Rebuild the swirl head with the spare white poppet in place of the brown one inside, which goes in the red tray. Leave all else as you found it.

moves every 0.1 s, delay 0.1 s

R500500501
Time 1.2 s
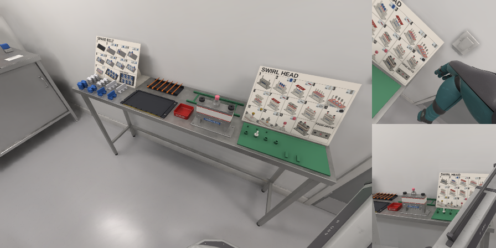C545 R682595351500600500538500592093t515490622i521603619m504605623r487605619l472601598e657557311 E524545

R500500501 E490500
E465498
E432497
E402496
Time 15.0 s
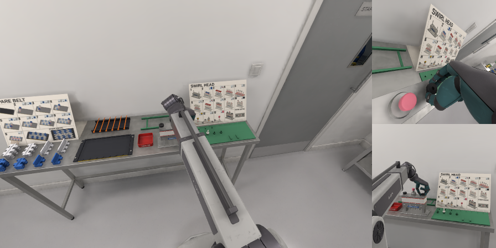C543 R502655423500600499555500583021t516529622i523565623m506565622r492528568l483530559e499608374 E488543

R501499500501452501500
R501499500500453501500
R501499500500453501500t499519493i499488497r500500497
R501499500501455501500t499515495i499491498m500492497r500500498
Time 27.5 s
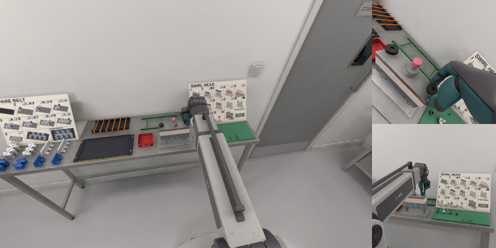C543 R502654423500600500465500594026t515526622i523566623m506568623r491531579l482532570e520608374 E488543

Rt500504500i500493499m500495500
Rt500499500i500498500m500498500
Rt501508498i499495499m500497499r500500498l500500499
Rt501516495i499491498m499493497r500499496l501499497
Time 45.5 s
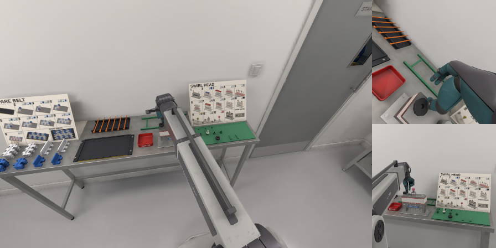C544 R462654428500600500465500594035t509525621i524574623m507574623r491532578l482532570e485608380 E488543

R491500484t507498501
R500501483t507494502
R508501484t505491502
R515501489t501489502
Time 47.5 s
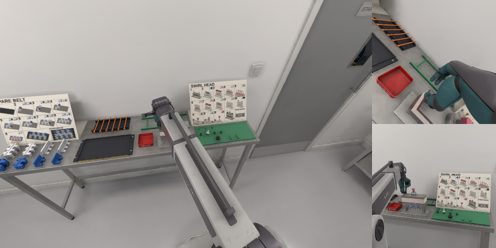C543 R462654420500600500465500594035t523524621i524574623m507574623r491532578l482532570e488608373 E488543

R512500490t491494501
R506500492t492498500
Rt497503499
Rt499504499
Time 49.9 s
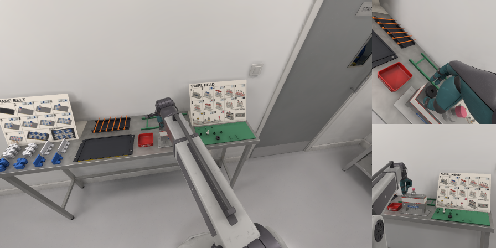C543 R465654417500600500465500594041t513518622i524574623m507574623r491532578l482532570e490607370 E488543

Rt502503499
Rt503502499
Rt502502500i500499500m500499500
Rt502505499i499497500m500498500r500499499
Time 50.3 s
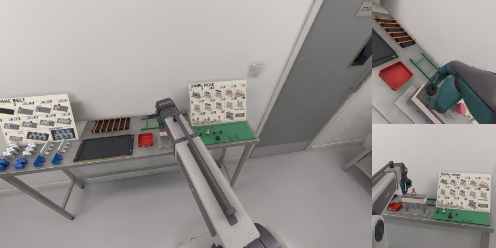C543 R465654416500600500465500594038t514521622i524574623m507574623r491532578l482532570e490607370 E488543

Rt501501500i500499500m500499500
Rt500503500i500496500m500497500
Rt500503501i500495500m500496501
Ri500495500m500496500
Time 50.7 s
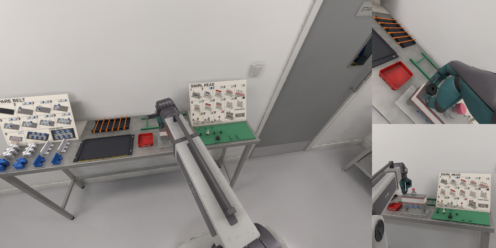C543 R465654416500600500465500594029t515525622i524569623m506570623r491531578l482532570e490607370 E488543

Rt500504500i500495500m500495500
Rt500505500i500495500m500495500
Rt500500499i500495500m500495500
Rt500504498i500497499m500498499
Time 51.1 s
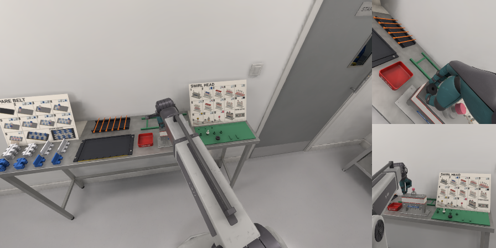C543 R465654416500600500465500594025t515526622i524565623m507566623r491531578l482532570e490607370 E488543

Rt501513496i499494499m500495498r500499497l501499498
Rt502521493i498491497m499492496r500499496l501499496
R501500501500496500500t503522492i498490497m499491496r500499496l502499496
R501500501500477500500t503522493i498489497m499490496r500499496l502500496
R501500501499457500500r500499496l502500496
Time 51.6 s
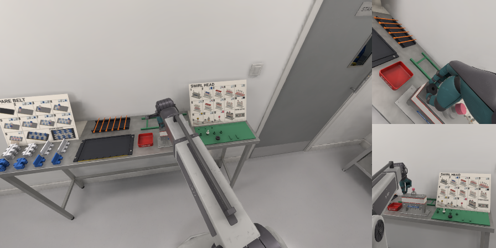C543 R465654416500600500460500592021t515528621i524564623m506565622r491530574l483531566e492607371 E488543

R501500501499446500500t502521493i499488497r500499496l501499496
R501499502500446501500t501520493r500499496l500499496
R501491502500465501500r500499496l500499496
R501482501500486501500t500520493r500499496l500500497
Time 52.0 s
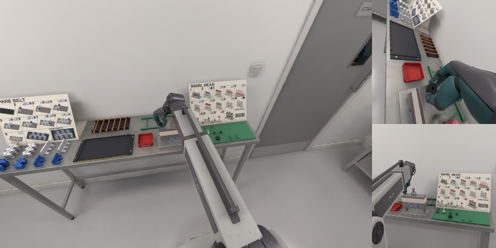C543 R465653416501600500410500543021t517528622i525564623m505564622r492529570l483530560e500607385 E488543

R503474500500499501500t499521492m501492497r500499496
R508472499499503501500
R520478496499509500500t501505499i499498500m500498500r500500497l500501499
R533482493500516500500t501504499i499497499m500497499
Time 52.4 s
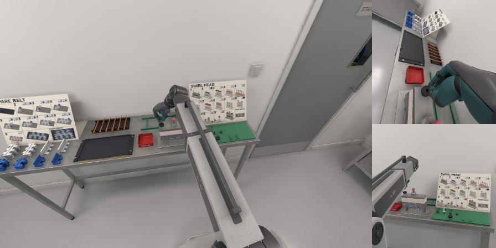C543 R467644416500600500409500542000t516546616i523555621m506556619r492528567l483530557e503598384 E488543

R549486492500521500500t499489506i501507502m500505504r499504512l499502514
R555491494500522500500t499492505i501504501m500503503
R536496497500514500500t499495504m500501503
Rt500502502m500497501r500501502
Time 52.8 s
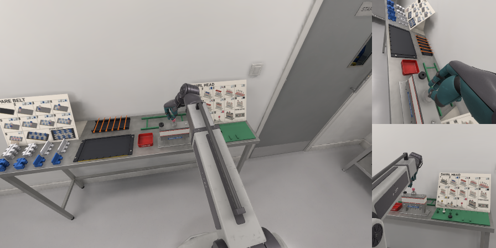C543 R486639413499600500424499565006t515538621i523559622m506559622r491531577l482532569e516595374 E488543

R500501502t500504500m500496500
R500501502499500499500t500505500m500495500
Rm500495500
hold
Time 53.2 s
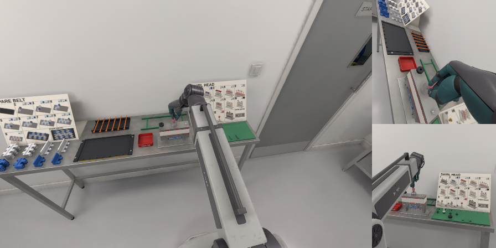C543 R487639413500600500425500567000t515542622i523559622m506553623r491532579l482532570e516595374 E488543

R497501501500502500500t500493500i500501500m500507500
R489502503500507500500t500489500i500504501m500511500
R480503504500513500500t500487500i500508501m500513500
R473504505500517500500t500487500i500510501m500512500
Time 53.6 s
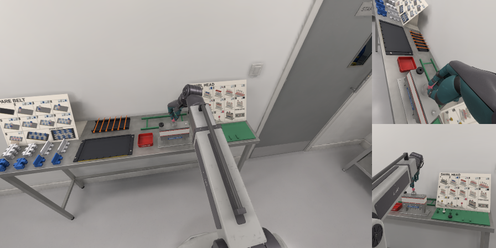C543 R484639414500600500430500571011t515535622i524562623m506561623r491532579l482532570e511596373 E488543

R470505505501519500500t500488500i500511500m500511500
R469505506501520500500
R471505505501519500500
R474504505500516500500
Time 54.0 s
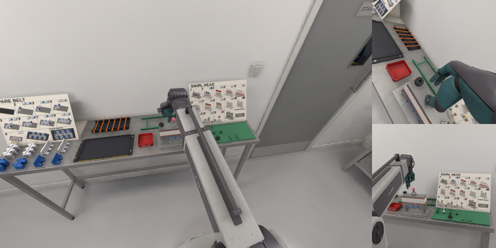C543 R472642416500600500452500588036t515522622i524574623m506573623r491532579l482532570e496598370 E488543

R482503503500512500500
R492502502
R499504501
R501511501
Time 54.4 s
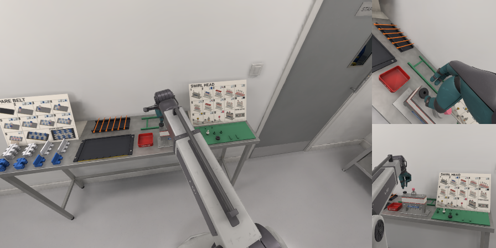C543 R465643416500600500465500594038t515521622i524574623m506574623r491532579l482532570e489598370 E488543

R501518500
R501521500
R501519501
R501516501
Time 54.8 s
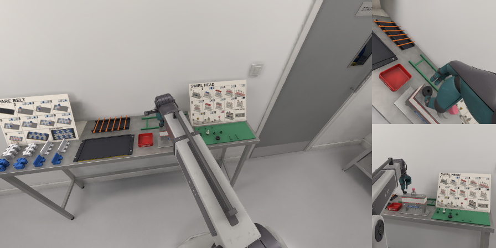C543 R465650416500600500465500594038t515521622i524574623m506574623r491532579l482532570e490605370 E488543

R501511501
hold
R501501501
hold
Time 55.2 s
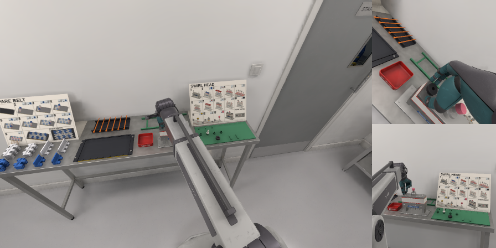C543 R465654416500600500465500594038t515521622i524574623m506574623r491532579l482532570e490607370 E488543

hold
R504500512
R507500523
R505500526
R501500523
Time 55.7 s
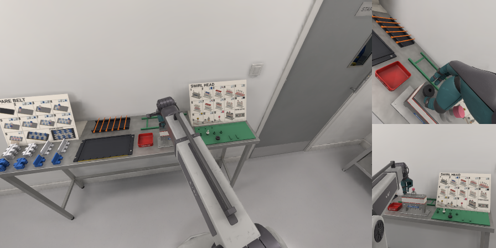C543 R467654422500600500465501594043t514516623i524574623m506574623r491532579l482532570e491607376 E488543

R493501517t503507499
R486500512t504506499
R483500504
R483500496t504500500
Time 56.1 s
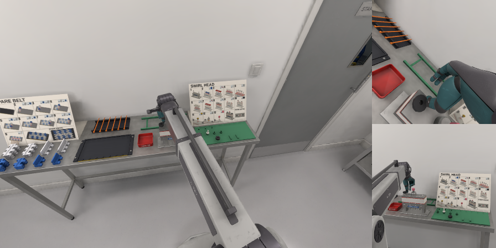C544 R463654428500600499465501594035t514524621i524574623m506574623r491532579l482532570e486607381 E488543

R487500489
R493500485t502496501
R502500484
R508500485t499496501
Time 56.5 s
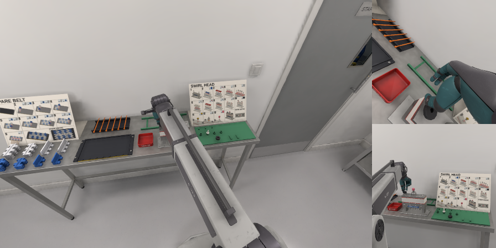C543 R459654423500600500465500594035t518524621i524574623m506574623r491532579l482532570e484607376 E488543

R514500490500500501500t498496501
R518500495t496496501
R516500495500500500500
R511500492t495502499
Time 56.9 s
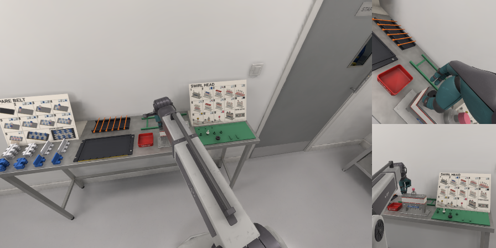C543 R464654419500600500465500594042t518517623i524574623m506574623r491532579l482532570e489608372 E488543

R505500493t496503499
Rt499502499
hold
Rt501501500
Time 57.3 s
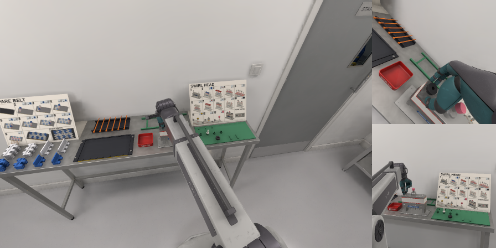C543 R466654416500600500465500594038t514521622i524574623m506574623r491532579l482532570e490608369 E488543

Rt501501500i500499500m500499499
R500499501t501503500i500498500m500497499l501500500
Rt501509498i500495499m500494498r500499496l501500498
Rt500502500i500498500m500497500r500500499l500500501
Rt500503501i500496501m500497501l500500501
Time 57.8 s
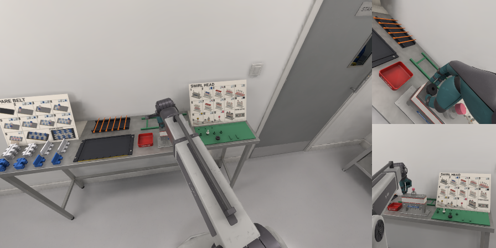C543 R465654416500600500465500594029t515526621i524571622m506569622r491531577l482532569e490607369 E488543

Rt500497501m500497501r500500501
Ri500495499m500496500
Ri500493499m500495500
Ri500492499m500495500
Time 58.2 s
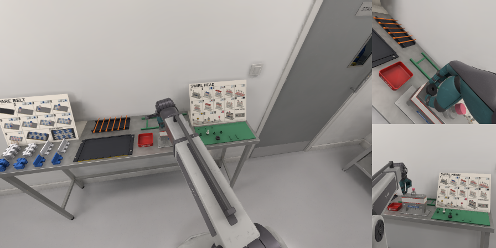C543 R465654416500600500465500594027t515523622i524565623m506566623r491532579l482532570e490607369 E488543

Ri500497500m500501500
Rt501509498i499498499m500497498r500499498l501500500
Rt501517495i499495498m500493496r500499496l501500497
Rt502522493i498491497m500489495l502499496
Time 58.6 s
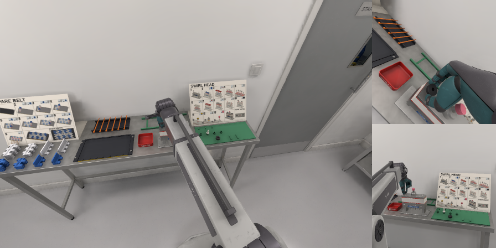C543 R465654416500600500465500594023t515526621i524564623m506564622r491531577l482532569e490607369 E488543

R501500501t502519494i499490497m500490496r500499496l502499496
R501500501500496500500r500499496l502499496
R501500501500478500500r500499496l501499496
R501500501499457500500r500499496l501499496
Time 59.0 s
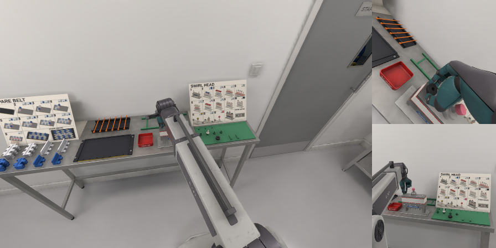C543 R465654416500600500454500589022t515527621i524563622m507564622r492530573l484530563e492607371 E488543

R501500501499445500500r500499496l501500497
R501498501500446501500r500499496l500500497
R501491501500465501500r500499496
R501482501r500499496l500500498
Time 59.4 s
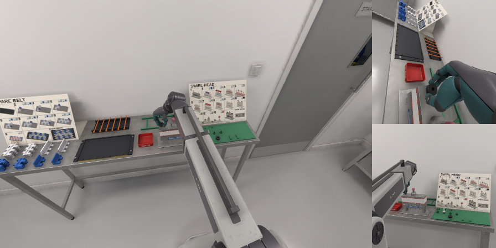C544 R465652416500600501409500540022t515527621i524563622m507564622r492529569l484530559e500606385 E488543

R504477500499499501500r500500496l500501499
R509476499499504501500
R520478496500509500500
R533482493500515500500r500500497l501500500
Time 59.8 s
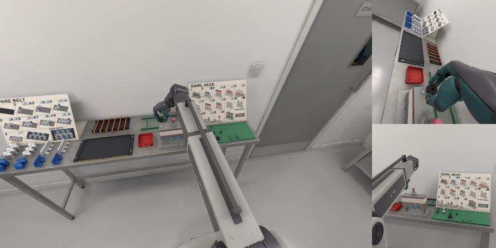C544 R469643416500600500410500544022t515527621i524563622m507564622r492529566l483531557e503598383 E488543

R548486492500521500500
R560491494500524500500
R566497499500523500500
R567504505499520500500
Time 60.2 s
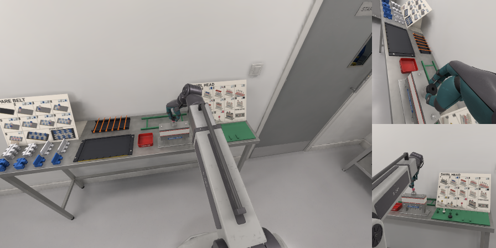C543 R492639413499600501428499570022t515527621i524563622m507564622r492528565l483531557e519596373 E488543

R566512508499518499500
R563521509500518499500
R552536507500516499500
R540550505500513499500
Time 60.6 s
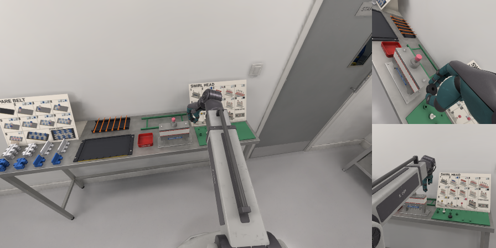C543 R516647416499600500448499585022t515527621i524563622m507564622r492528565l483531557e536603370 E488543

R531559503500511499500
R526560502500510499500
R521555502500509499500
R516548502500507499500
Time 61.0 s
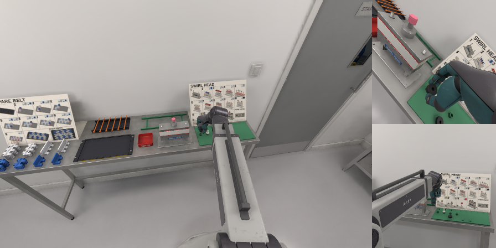C543 R527671417499600500461500592022t515527621i524563622m507564622r492528565l483531557e542622368 E488543

R510540501500505499500
R506532501
R502526500
R500521500
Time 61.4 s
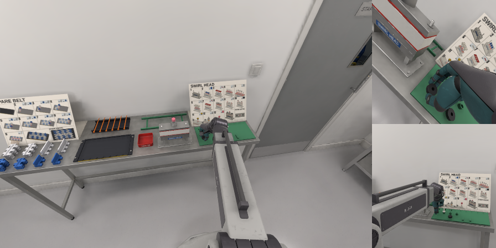C543 R530686418499600500465500594022t515527621i524563622m507564622r492528565l483531557e543633368 E488543

R500515501
R500510501
R500505501
hold
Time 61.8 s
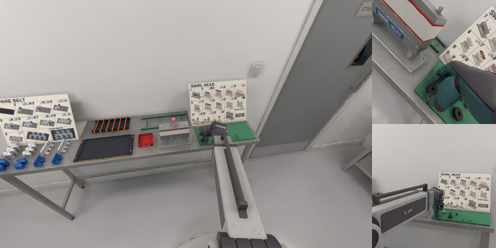C543 R530690418500600500465500594022t515527621i524563622m507564622r492528565l483531557e543637368 E488543

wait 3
R500501501
hold
hold
Rt502515496i498493499m499493498
Rt500505499i499498500m500498500r500500499l500501500
Rt500499500i500500499m500501500r500501500l500500499
Ri501500500r499500500l500500501
Rt500499500i500501500r500499500l500500501
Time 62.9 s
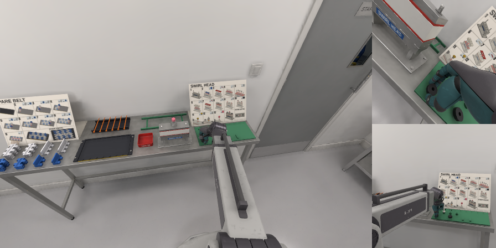C543 R530690418500600500465500594025t515525622i524564622m507565623r492529565l483531556e543637368 E488543

Ri500501500m500501500r500499500
Rt500497500i500503500m500503500
Rt500495500i500506500m500509500r500500503l500500502
Rt500494500i500507500l500499506
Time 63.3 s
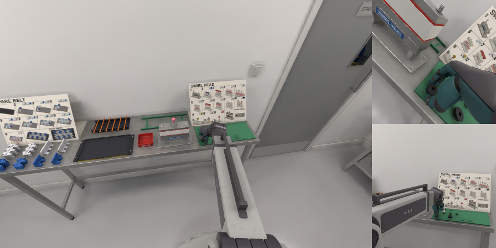C543 R530690418500600500465500594031t515523621i524568623m507569622r492528566l483531557e543637368 E488543

Rt500495500r500502507l500500506
R500499500i500503500l500501509
R500491501t500498500i499505500m500503500
R500480501t500499500r499501503l500501505
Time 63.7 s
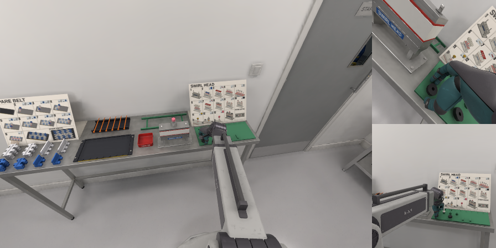C543 R530688418500600500465500594042t515518621i524574623m507575622r492530574l483531566e543636368 E488543

R498468501t500496500i500506500m500506500r499501503l500501504
R496458501500501501500t500493500i500508500m500508500r499501503
R490449503500503502500t500491500i500510500m500510500r500501502
R484444504499505502500t500490501i500511500m500510501l500501502
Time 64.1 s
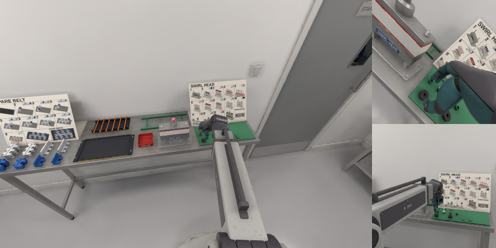C543 R528672418499600500467499594058t515511622i524584623m507584622r491531578l482532569e541622368 E488543

R480441504499505503500t500491500i500509499m500509500
R477440504499505504500t500494500
R469446504499505504500
R460455505498506504500
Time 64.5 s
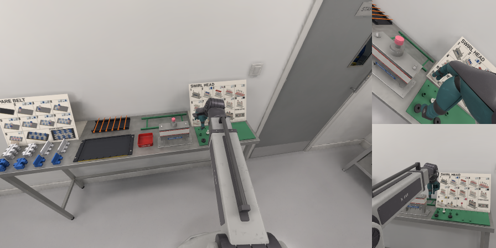C543 R518647419494600499474499597075t515502622i524593622m507593623r491532578l482532570e533603369 E488543

R450473505498505504500
R444489505499504505500
R444502504500503505500
R449511504500502504500
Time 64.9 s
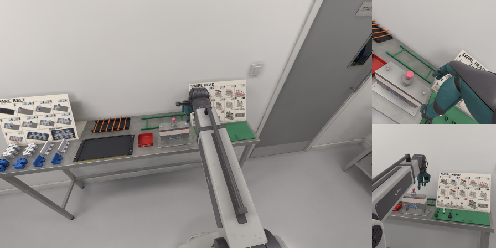C543 R496641420489599498481500598076t515502622i524593622m507593622r491532578l482532570e516597371 E488543

R463523502500501503500
R479531501
R491533500
R496530500
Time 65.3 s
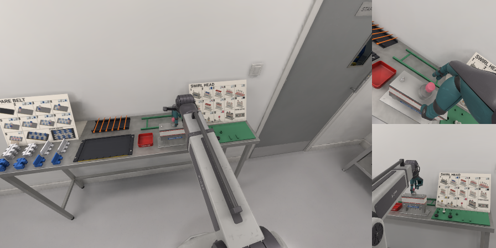C543 R484653420486599498482500598076t515502622i524593622m507593622r491532578l482532570e508607371 E488543

R498524500
R498517500
R499510500
hold
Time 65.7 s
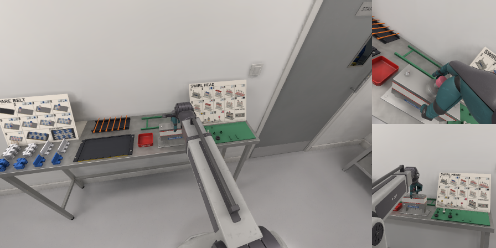C543 R484660420486599498482500598076t515502622i524593622m507593622r491532578l482532570e507613371 E488543

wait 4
R502500501
hold
hold
hold
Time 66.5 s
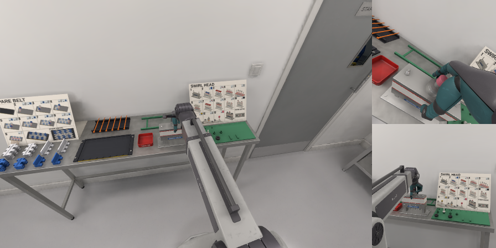C543 R484659420486599498482499598076t515502622i524593622m507593622r491532578l482532570e507613371 E488543

R500499501t500503500i500497500m500496500
R500498501499501500500t500506500i500493501m500493500
Rt500509500i500491500m500490500
R501500501500500500500t500510500i500490500m500489500
Rt500508500i500489500m500489500
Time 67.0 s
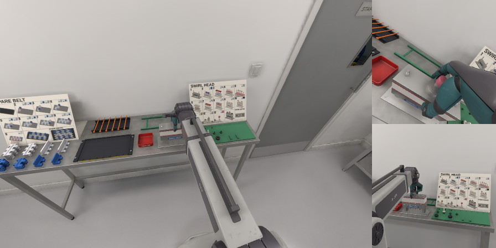C543 R484659420486599497482500598057t515511622i524583623m507582623r491532578l482532570e507613371 E488543

Rt500503500i500489500m500489500
Rt500496500i500498500m499500500
Rt501513498i499492499m499493498r500499497l501500499
Rt502532493i498485498m499486496r500499496l501499496
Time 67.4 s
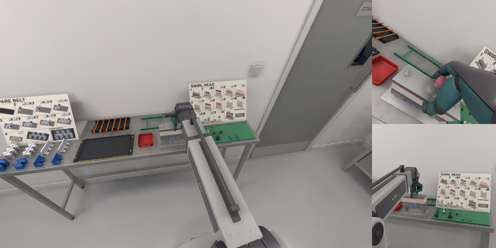C544 R484659420486599498482500598054t515509622i524578623m506579623r491532578l482532570e507613371 E488543

Rt503542487i498478496m499479493r500499496l502499496
Rr500499496l502499496
Rt504542485i498474495m500475492r500499496l502500496
Rr500499496l501499496
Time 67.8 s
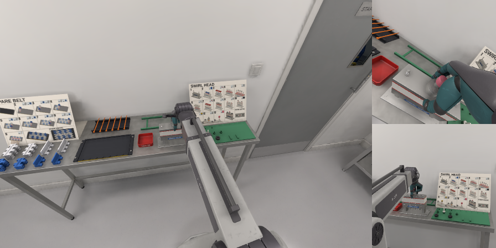C543 R484659420486599497482500598050t515513622i523578623m506578623r492530574l483531565e507613371 E488543

R501499501r500499496l501499496
Rt503542484r500499496l500499496
Rr500499496
R500498500r500499496
